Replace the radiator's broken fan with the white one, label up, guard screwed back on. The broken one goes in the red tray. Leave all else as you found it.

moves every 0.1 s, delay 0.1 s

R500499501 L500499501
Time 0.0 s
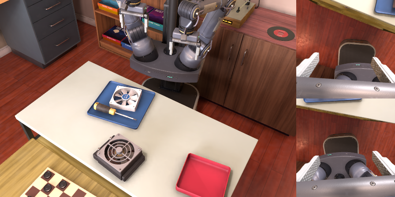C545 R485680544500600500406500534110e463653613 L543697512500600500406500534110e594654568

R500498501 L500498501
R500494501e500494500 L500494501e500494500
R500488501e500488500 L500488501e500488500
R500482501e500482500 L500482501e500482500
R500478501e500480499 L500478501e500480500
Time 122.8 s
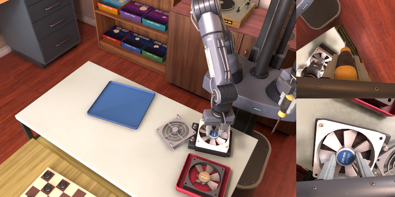C545 R567728421500600500400500497041e552618479 L614670403500600500532500405030e670600457

hold
hold
R501497501
R501492501
R498482500497495500500
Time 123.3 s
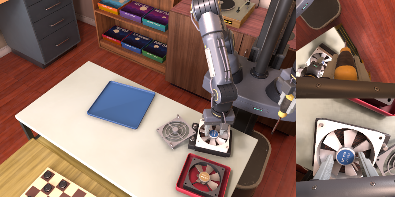C545 R567727421500600500400500497052e552618479 L614670403500600500532500405030e670600457

R491471500489484499500
R480468502482474496500
R468480506480472494500
R459492509482473493500
R456498510483474492500
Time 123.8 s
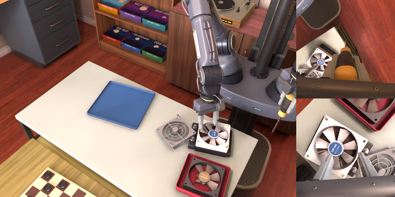C545 R557716422509597477407500463052e545613497 L614670404500600500532500405030e670600457

R457498510485474490500
R458499510486475490500
R454501513485472487500
R449503516485468483500
R454509516486468481500
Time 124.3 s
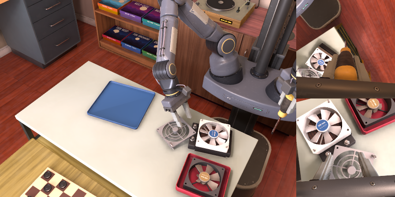C545 R534716428542583465435501424052e525625515 L614670404500600500532500405030e670600457

R470518513489471481500
R486522509493476485500
R496520505496483489500
R502512502498491495500
hold
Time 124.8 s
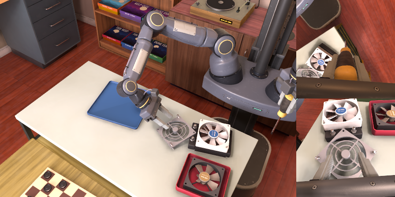C545 R523724433575563478472500404052e507655513 L614670404500600500532500405030e670600457

R502500501500499500500
hold
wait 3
R501499500
hold
hold
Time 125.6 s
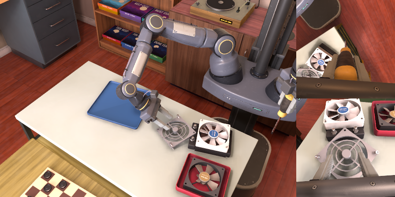C545 R523725433575562479473500404052e506657512 L614670404500600500532500405030e670600457

R508506498500501500488
R515513496
R516515496
R513512497
R512510498
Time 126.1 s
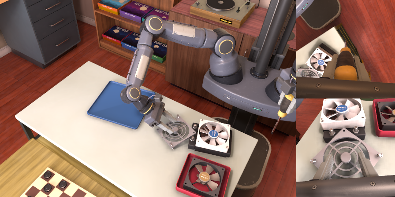C545 R528730432576562479473500404048e506659511 L614670404500600500532500405030e670600457

R511508498
R507505499
R503501500
hold
hold
R501499500500500501470
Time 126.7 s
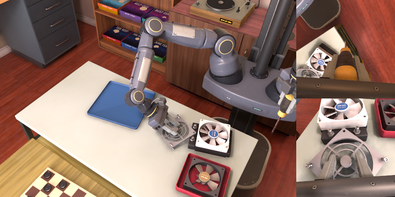C545 R531733431575562478473500404040e505660510 L614670404500600500532500405030e670600457

hold
hold
hold
hold
hold
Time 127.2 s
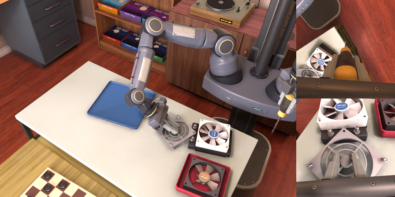C545 R531733431575563479473500404024e505660510 L614670404500600500532500405030e670600457

hold
hold
R501495501
R501490501
R501488500
R501486500
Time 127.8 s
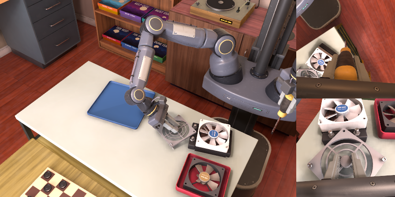C545 R531730431575563478473500404024e506658511 L614670404500600500532500405030e670600457

R501478499501505501500
R501468499501511502500
R501457498501516504500
R505452496502519505500
R522463492503521505500
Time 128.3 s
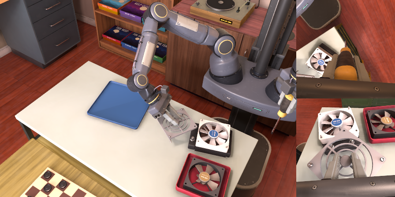C545 R531715430567566467456500410024e510647517 L614670404501600500532500405030e670600457

R539480489503522504500
R549492487503522504500
R551497487503521504500
R552498488503520504500
R550499489503519504500
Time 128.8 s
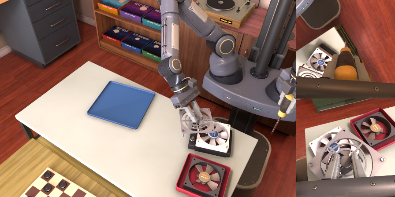C545 R554708423543574448423500436024e528622519 L614670404501600500532500405030e670600457

R541503491503516503500
R532507493503513502500
R518512496502508501500
R508515498
R502511500
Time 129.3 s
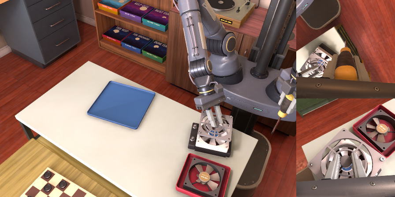C545 R568712419531577444413500451024e537615511 L614670404500600500532500405030e670600457

hold
hold
R501499501
hold
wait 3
R500500500499500500500
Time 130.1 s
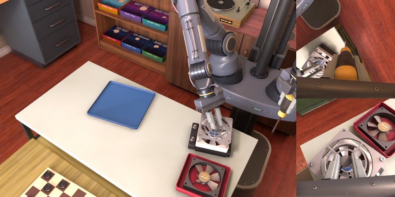C545 R568714419531577444413500451024e536616508 L614670404500600500532500405030e670600457

R500501500
R500502500
R501503500
R501503501
R501503501
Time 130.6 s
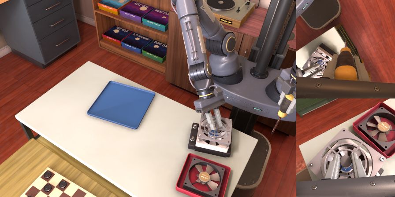C545 R568715419531577444413500452024e535617508 L614670404500600500532500405030e670600457

R501503501
hold
hold
hold
R500500501
R500503501
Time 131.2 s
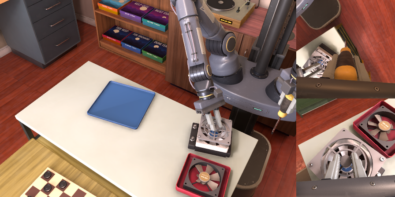C545 R568716419531577444413500451024e534618507 L614670404500600500532500405030e670600457

R501505501
R501506501
R501505501
R501505501
R501505501
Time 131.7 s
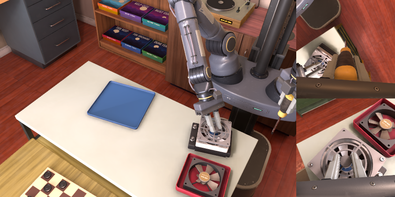C545 R568719419531577444413500451024e533619505 L614670404500600500532500405030e670600457

R501505501
R500505501
R500505500
R501505500
R501503500
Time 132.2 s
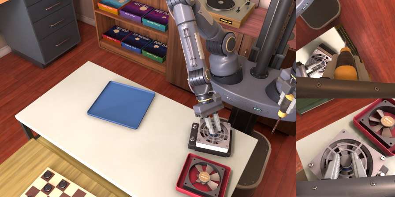C545 R568722419531577444413499452024e531621503 L614670404500600500532500405030e670600457

hold
hold
L488500502500501500500
L474500503
L457501504500501500500
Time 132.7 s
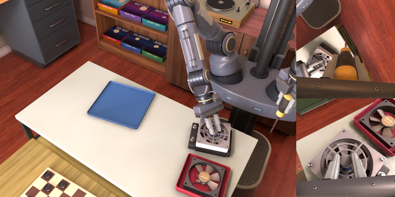C545 R568723419531577444413500451024e531622503 L611670404500600500531500405030e668600457

L446501506
L438501507500501501500
L436501508500502501500
L436502507
L435502508499502500500
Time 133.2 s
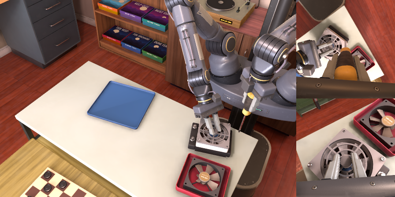C545 R568723419531576444413500451024e531622503 L581671407501600500529500404030e644605457

L435504508
L441507507500502501500
R501500501 L456518505
L473527503500501501500
L487527502
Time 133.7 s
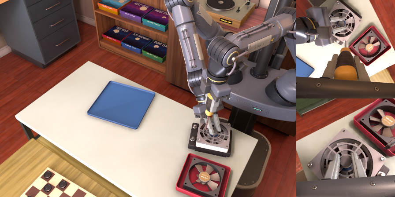C545 R568723419531576444413500451024e531622503 L552677411501600500527500404030e619619453

L496520501
L501510500
hold
hold
hold
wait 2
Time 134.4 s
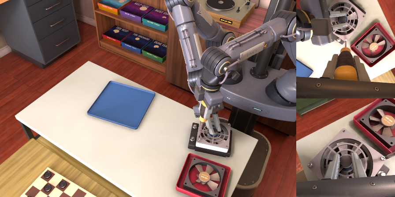C545 R568723419531577444413500452024e531622503 L550685411500600500526500404030e616622453

L503498500
hold
hold
L501499500
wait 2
L501501500
L501503500
